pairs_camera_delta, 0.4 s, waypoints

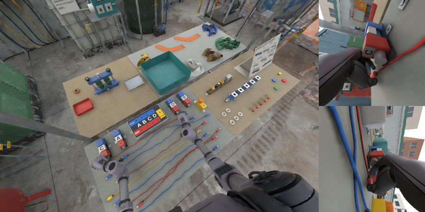R 214 78 951, 44 -29 85, -68 -73 11, 11, tips 11 29 123, 22 66 125, 5 44 75, -11 40 66, -27 38 60. L -431 423 776, -52 65 55, 72 68 -11, 12, tips 12 -28 124, 22 -65 125, 5 -44 75, -11 -40 66, -27 -38 60. Base. Head -24 64. Camera 899, 0 -45 -89

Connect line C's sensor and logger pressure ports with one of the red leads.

R: position x=+1 y=+3 z=+1 rotation rx=-0.3 ry=-0.2 rz=+0.0 grip=-5 thumb thumb_x=+4 thumb_y=+3 thumb_z=+1 index index_x=+0 index_y=-4 index_z=+0 middle middle_x=+0 middle_y=+0 middle_z=+0 ring ring_x=+0 ring_y=+0 ring_z=-1 little little_x=+0 little_y=+0 little_z=+0 | L: position x=-1 y=+3 z=+1 rotation rx=+0.1 ry=+0.1 rz=-0.1 grip=-5 thumb thumb_x=+4 thumb_y=-4 thumb_z=+1 index index_x=+0 index_y=+3 index_z=+1 middle middle_x=+0 middle_y=+0 middle_z=+0 ring ring_x=+0 ring_y=+0 ring_z=+0 little little_x=+0 little_y=+0 little_z=+0 | base forward=+0 left=+0 turn_left=+0.0
